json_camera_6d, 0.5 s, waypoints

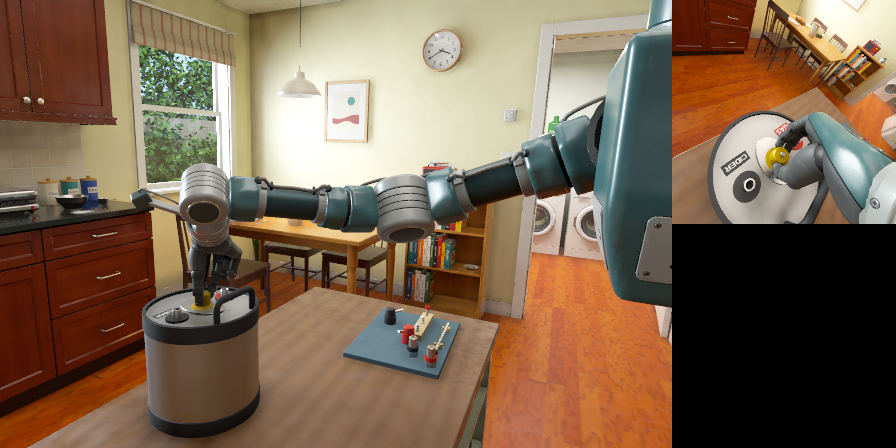R -239 125 767, -17 97 18, 3 -18 98, 21, tips 14 28 124, 24 63 125, 6 64 125, -10 42 56, -22 42 51. Base. Camera 1310, 2 -98 -19
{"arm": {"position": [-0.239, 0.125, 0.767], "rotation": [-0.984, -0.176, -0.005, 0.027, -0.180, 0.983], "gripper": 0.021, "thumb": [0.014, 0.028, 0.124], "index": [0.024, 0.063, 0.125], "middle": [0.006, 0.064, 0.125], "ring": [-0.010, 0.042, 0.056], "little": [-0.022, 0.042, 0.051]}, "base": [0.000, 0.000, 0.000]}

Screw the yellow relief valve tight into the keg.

{"arm": {"position": [-0.239, 0.126, 0.764], "rotation": [-0.959, -0.205, 0.198, 0.235, -0.176, 0.956], "gripper": 0.023, "thumb": [0.014, 0.026, 0.124], "index": [0.024, 0.064, 0.125], "middle": [0.006, 0.066, 0.125], "ring": [-0.011, 0.043, 0.056], "little": [-0.021, 0.041, 0.052]}, "base": [0.000, 0.000, 0.000]}
